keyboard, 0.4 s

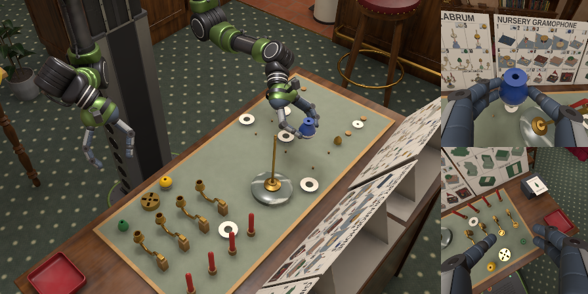R -299 805 749, 22 82 -53, -92 0 -38, 60, tips 0 -39 145, 12 38 147, -12 38 147. L 206 884 913, 54 52 -66, -77 -1 -64, 41, tips 0 29 144, 12 -28 146, -12 -30 146. Base. Camera 1112, -3 72 69, 100 4 0

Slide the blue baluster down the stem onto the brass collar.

L> a44 r39 s35 e10 x15
